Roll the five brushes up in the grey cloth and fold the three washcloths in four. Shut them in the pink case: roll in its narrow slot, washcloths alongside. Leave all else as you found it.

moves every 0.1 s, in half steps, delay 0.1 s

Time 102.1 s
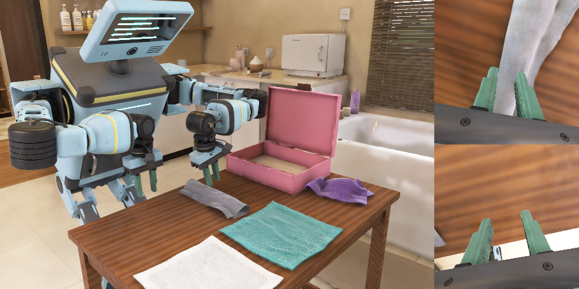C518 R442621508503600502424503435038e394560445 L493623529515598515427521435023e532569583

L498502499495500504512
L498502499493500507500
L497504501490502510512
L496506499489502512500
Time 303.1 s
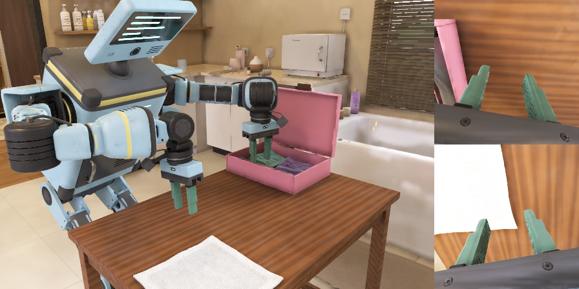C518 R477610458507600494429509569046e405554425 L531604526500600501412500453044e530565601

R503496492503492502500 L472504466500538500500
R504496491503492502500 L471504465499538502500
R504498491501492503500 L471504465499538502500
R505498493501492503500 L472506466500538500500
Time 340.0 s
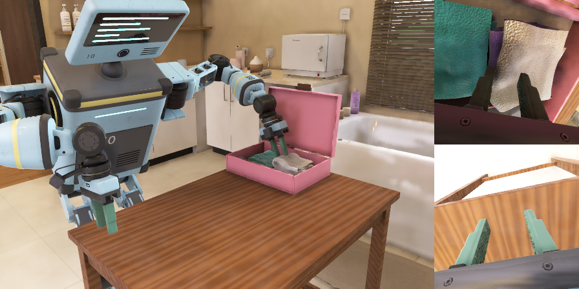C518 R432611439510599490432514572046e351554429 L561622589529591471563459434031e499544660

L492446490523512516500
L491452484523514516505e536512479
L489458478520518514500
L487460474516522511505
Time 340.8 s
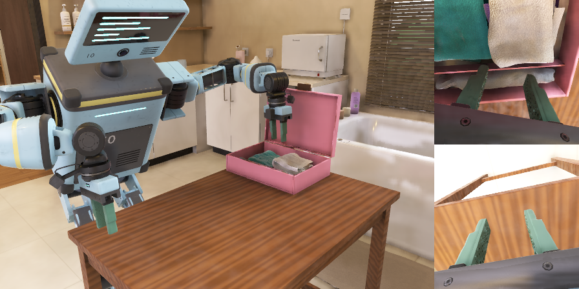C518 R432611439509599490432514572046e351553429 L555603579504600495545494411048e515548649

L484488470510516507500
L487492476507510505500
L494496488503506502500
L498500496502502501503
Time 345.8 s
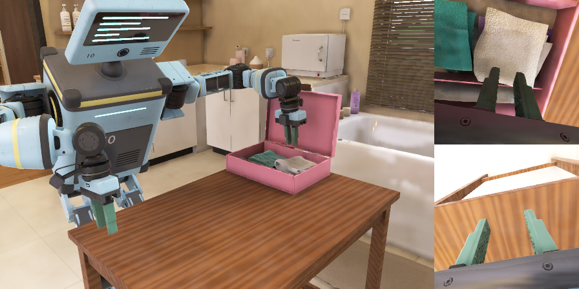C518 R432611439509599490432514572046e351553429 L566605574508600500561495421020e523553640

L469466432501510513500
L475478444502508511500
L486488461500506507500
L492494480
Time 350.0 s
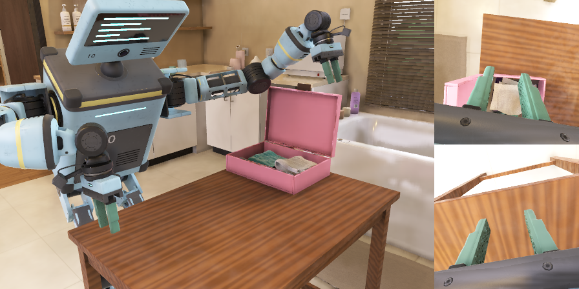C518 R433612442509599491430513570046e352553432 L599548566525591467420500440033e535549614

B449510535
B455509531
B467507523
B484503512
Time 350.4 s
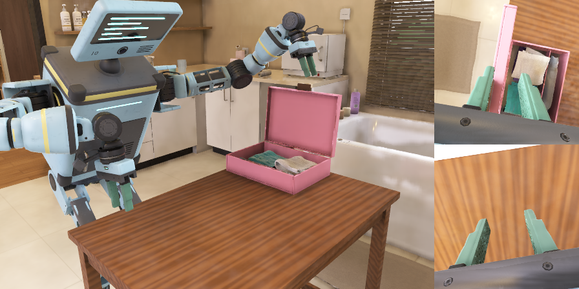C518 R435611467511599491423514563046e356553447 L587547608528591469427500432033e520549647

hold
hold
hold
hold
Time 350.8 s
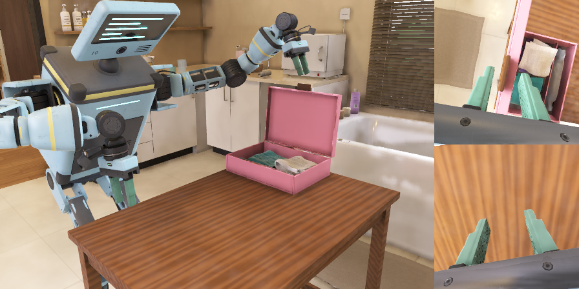C518 R436611470511599492422514561046e356553449 L585548614529591470428500431033e517550653

hold
hold
hold
L500516500500500500497
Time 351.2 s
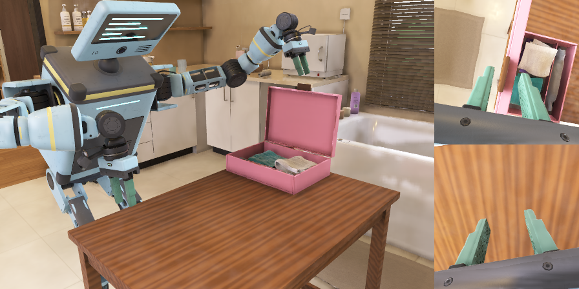C518 R435611471511599492422514561046e357553449 L585547614529591470428500431033e517549653

L500532500500500500494
L500540500
L499540497498500499497
L499538497
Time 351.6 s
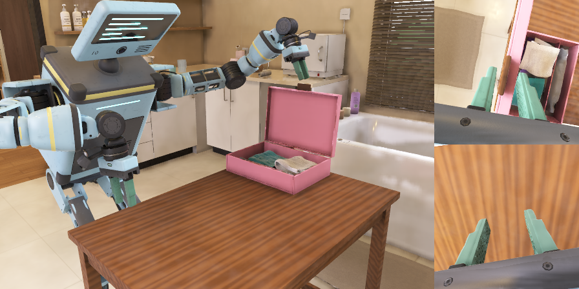C518 R435611471511599492422514561046e356553450 L585553614529591470428500431027e515552656

L500536500
L500522500
L500508500
hold
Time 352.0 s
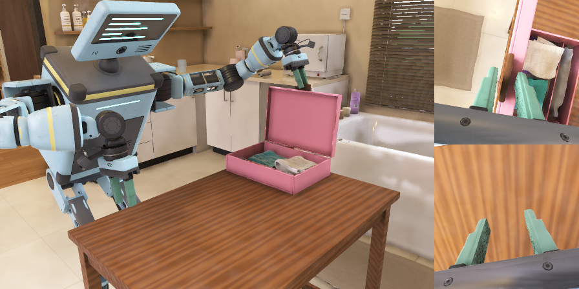C518 R435611471511599492422514561046e356553450 L585560614530591470428500431024e514555661

hold
L493500493504500498497
L484500484507500493500
L474498475511500488500
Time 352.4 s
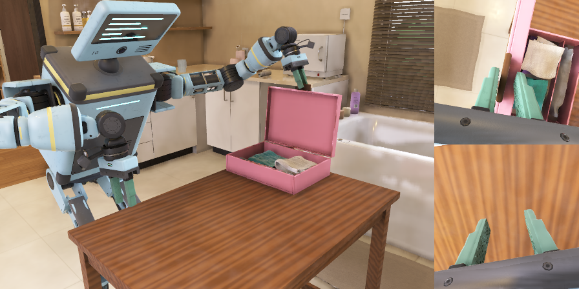C518 R435611471511599492422514561046e356553450 L584560613531591471428502431021e514556661

L466498469514500487500
L462500464515500486500
L460500463515502486500
L460502463512502486500
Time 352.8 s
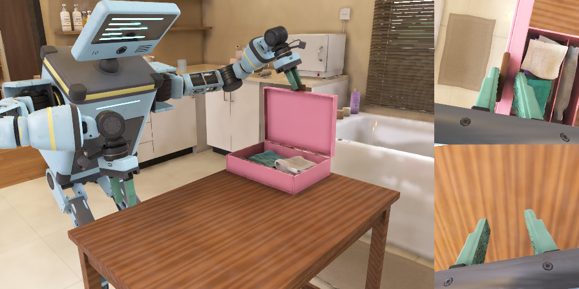C518 R435611471511599492422514561046e356553450 L577560606540589480429517431021e513556663

L461506461512500486500
L461508461512500486500
L461510461512500489500
L461512461512500489500e509500484
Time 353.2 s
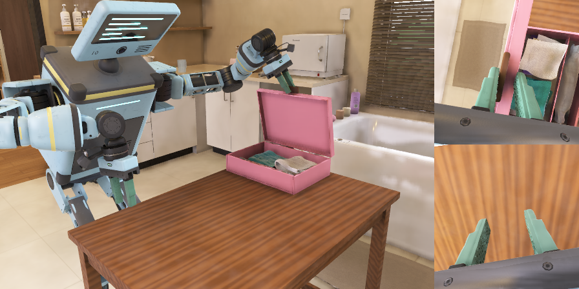C518 R435611471511599492422514561046e356553450 L568561598550586489432531434021e513557662

L460516463512500489500
L462516464511500488500
L463520465511500488500
L463522465512502486500
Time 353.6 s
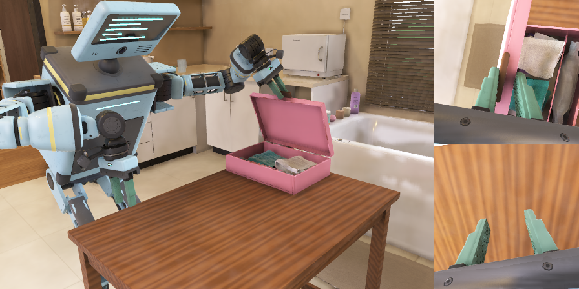C518 R435611471511599492422514561046e356554450 L560564590557582496435542437021e515558658

L463526465514502487500
L465528466512500489500e512506469
L467530467511500488500e510498468
L468530468511500488500e509492472
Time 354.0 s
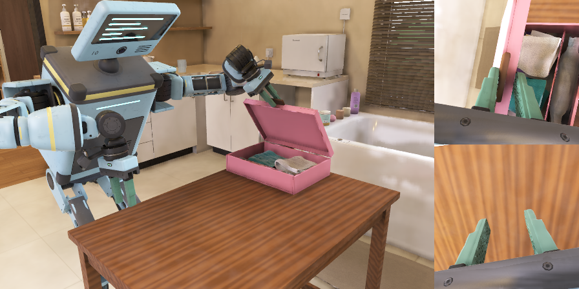C518 R435611471511599492422514561046e356553450 L552570583565576504439554442021e517560652

L469534471512500489500e509482470
L471536472514500487500e509476470
L471538472512500486500e508472467
L471540472511500488500e508466464
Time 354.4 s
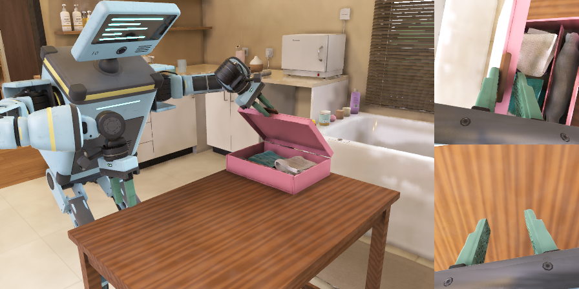C518 R435611471511599492422514561046e356554450 L546577576572569511445565447021e519557646

L474540475511500488500e508466460
L474544477512500489500e507470454
Re500500500 L476546479512500489500e505472447
L478544480512500489500e504474445
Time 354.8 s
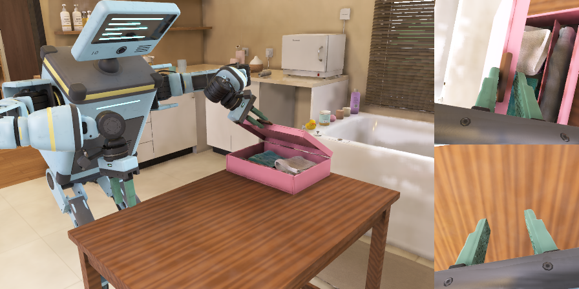C518 R435611471511599491422514561046e356554450 L540586571578560516452574453021e521550637

L478548482512500489500e502478441
L481548482512500486500e499480431
L484550484514500487500e497486430
L487544486511500491500e496494439
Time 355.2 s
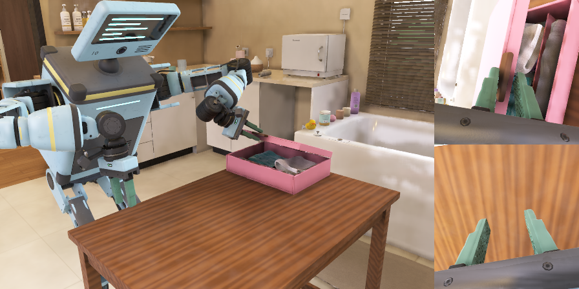C518 R435611471511599492422514561046e356553450 L535597566584549522461584462021e521544619

L488540489508500491500e494496442
L490534493507500493500e495502455
L493524495506502495500e496498471
hold
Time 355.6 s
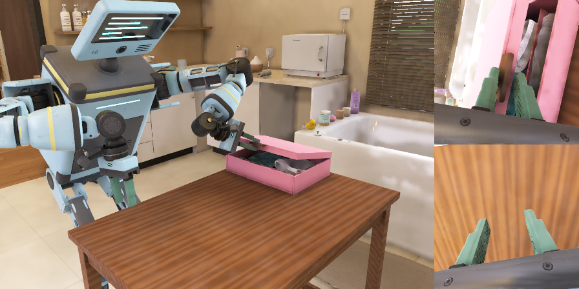C518 R435611471511599492422514561046e356553450 L534604565587544525465588467021e520544611

L500502500500500500500
L500500500
hold
hold
hold
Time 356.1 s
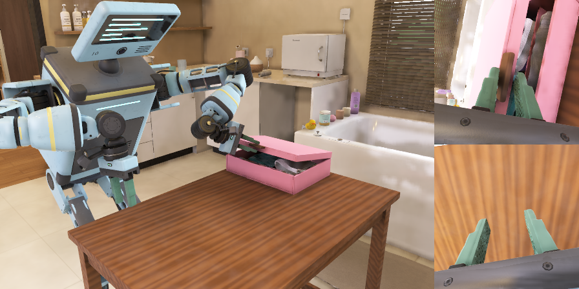C518 R435611471511599492422514561046e356554450 L533605565587543525466588467021e520544609

L500502500
L498506499501500498500
L498510496502500497500
L498512496502500497500e496500481
L498510499502500497500e495496482
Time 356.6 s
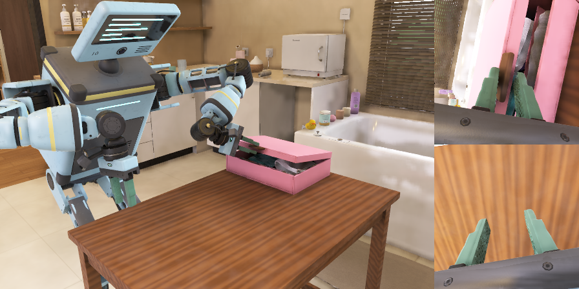C518 R435611471511599492422514561046e356554450 L533607564587541525467589468021e520545608

L498510499e496498485
L498512499503500499500
L499508497502500497500
L498512499
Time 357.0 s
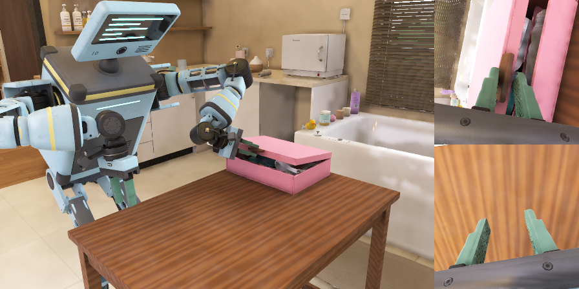C518 R435611471511599492422514561046e356553450 L533609564588540526468590470021e519545604

L498512499504500498500e497504486
L498510499e496500485
L498510499501500498500e496502485
L498512499502500497500e495504482
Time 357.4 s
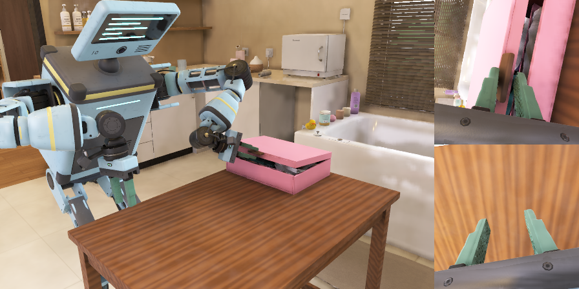C518 R435611471511599492422514561046e356553450 L532611564589538527470591471021e519546601

L498510499e496504485
L498510499502500497500e498502489
L498510499e496506488
L498512499504500498500e498508489
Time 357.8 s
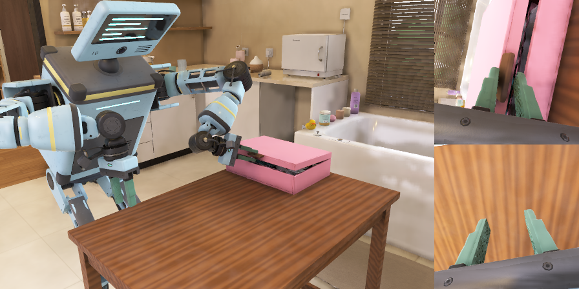C518 R435611471511599492422514561046e356553450 L532613563590535527472592473021e518546598

L498512499e496508488
L500512500501500498500e496502488
L500508500502500497500
L498510499
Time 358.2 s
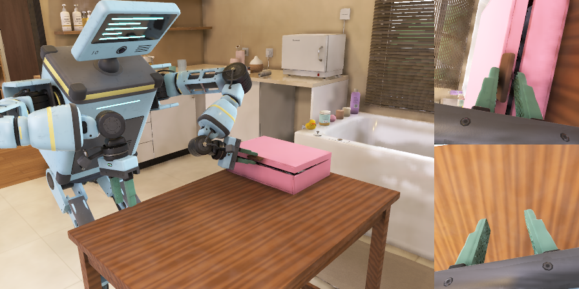C518 R435611471511599492422514561046e356553450 L532616563590533528474593474021e517548596

L498510499502500497500
L498512499
L500512500501500498500e495504487
L500510500502500497500
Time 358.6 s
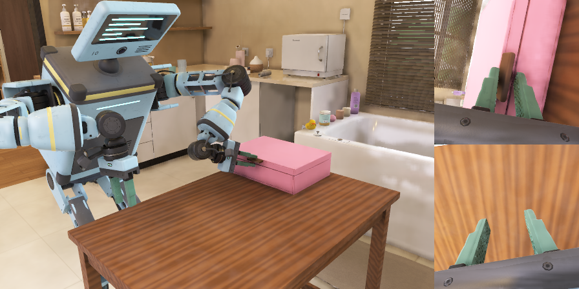C518 R435611471511599492422514561046e356553450 L532618563591531528476594476021e517550593

L500512500504500498497
L500500500500500500500
hold
hold
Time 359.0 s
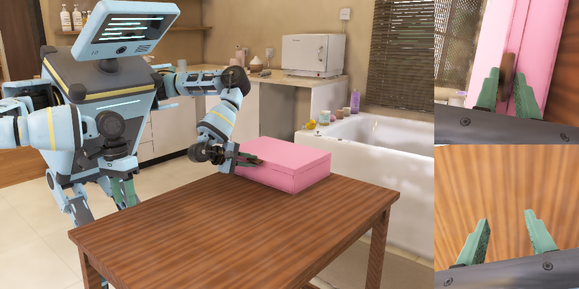C518 R435611471511599492422514561046e356553450 L532618563591528529478595477019e516550591

L500502500501500503500
hold
hold
R500500500500500500504 L490500490497500505511
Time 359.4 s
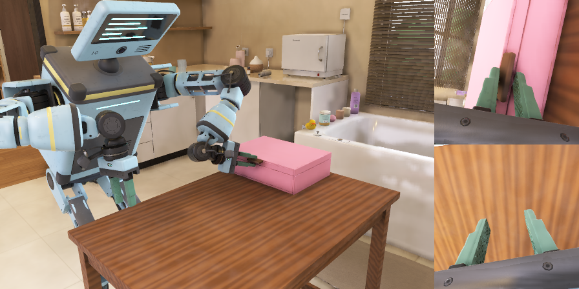C518 R435611471511599492422514561046e356553450 L532618563591529529477595477020e516550592

R500498500500500500513 L480498479495500507520e493492485
R500494500 L465494466497502505500e482488463
R500492500500500500505 L456492458497500505513e474488450
R500490500 L459492462493500510500e481490467
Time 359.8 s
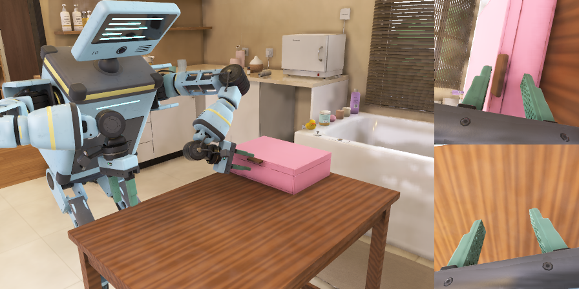C518 R435610471511599492422514561064e356553450 L526617558590533528474593475046e514548588

R499486502500500500505 L467488470488500514510e492484490
R497484505 L473480476484500516500e494470501
R494482505500500500505 L473472479483500517509e492452504
R493478507 L474460482483500517500
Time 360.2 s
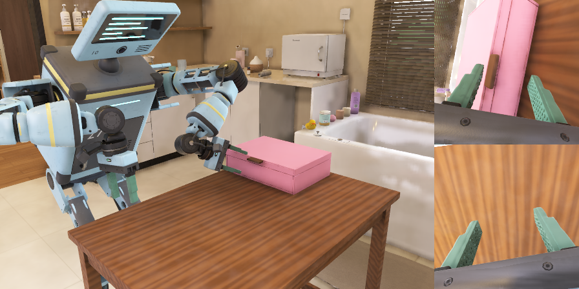C518 R435607472511599491422514561074e356552450 L519614551586544524465588467066e511544584

R489482509500500500503 L476456486483500517508
R490480510 L484452491484500516500
R492482509 L489456495488500514504
R494484508 L492462497490500510500
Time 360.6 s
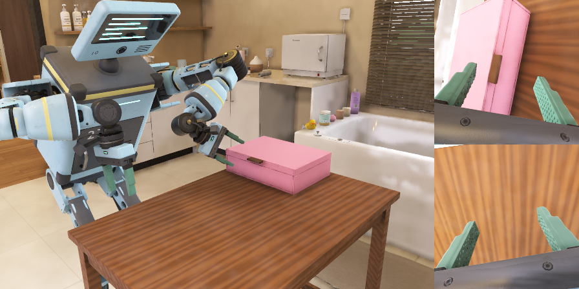C518 R433603473511599491422514561077e355550450 L515604549580557518454578457080e512535590

R495488507 L496470499493498507500
L499484502
R499500502500500500503
hold
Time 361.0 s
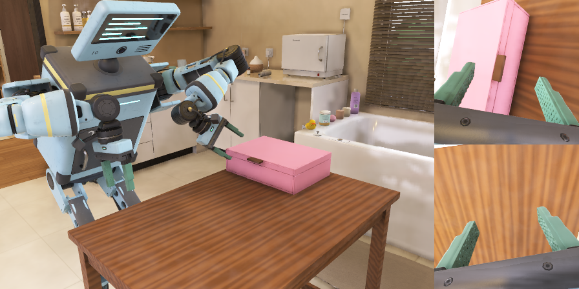C518 R432601475511599491422514561079e354549450 L514599548577561516451574453080e513531595

hold
R500500500
hold
hold
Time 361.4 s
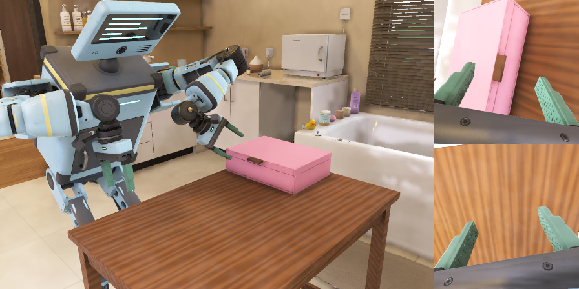C518 R432601475511599491422514561080e354549450 L514599548578561516452574453080e513531595

hold
hold
hold
hold
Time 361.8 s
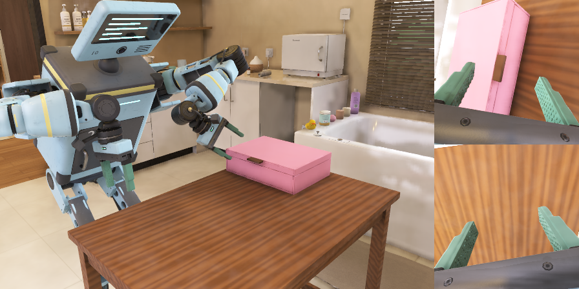C518 R432601475511599491422514561080e354549450 L514599548578561516452574453080e513531595

done
